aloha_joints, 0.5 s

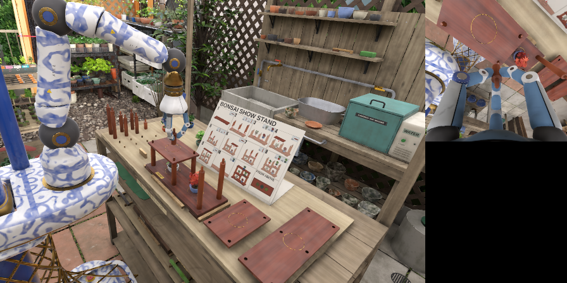R joints 8 2 -20 113 1 65 54, 376 -166 243, 1 0 -100, 13 -99 0, 13, tips 0 -14 145, 13 8 146, -12 7 146. Torso joints 580. Base. Camera -54 -847 640, 60 66 -46, 77 -64 8
[0.141, 0.030, -0.352, 1.970, 0.015, 1.136, 0.942, 0.09, 0.000, -0.014, 0.145, 0.013, 0.008, 0.146, -0.012, 0.007, 0.146, 0.580, 0.000, 0.000, 0.000]

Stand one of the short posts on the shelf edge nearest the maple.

[0.171, 0.045, -0.378, 1.989, 0.013, 1.102, 0.882, 0.00, 0.000, -0.001, 0.138, -0.006, -0.003, 0.134, 0.006, -0.003, 0.134, 0.580, 0.000, 0.000, 0.000]
